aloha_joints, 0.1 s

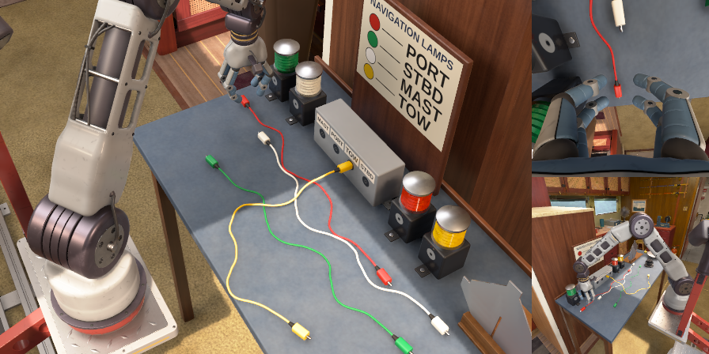R joints -34 34 97 2 48 -141, 774 330 78, 1 3 -100, -99 10 0, 36, tips 18 -26 147, 18 26 147, -18 27 147, -18 -27 146. Torso joints 391. Base. Camera 238 -765 1100, 32 60 -74, 87 -48 -2
[-0.588, 0.587, 1.687, 0.031, 0.844, -2.469, 0.29, 0.018, -0.026, 0.147, 0.018, 0.026, 0.147, -0.018, 0.027, 0.147, -0.018, -0.027, 0.146, 0.391, 0.000, 0.000, 0.000]

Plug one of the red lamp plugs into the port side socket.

[-0.596, 0.646, 1.651, 0.043, 0.818, -2.559, 0.29, 0.018, -0.026, 0.147, 0.018, 0.027, 0.147, -0.018, 0.027, 0.147, -0.018, -0.027, 0.147, 0.391, 0.000, 0.000, 0.000]
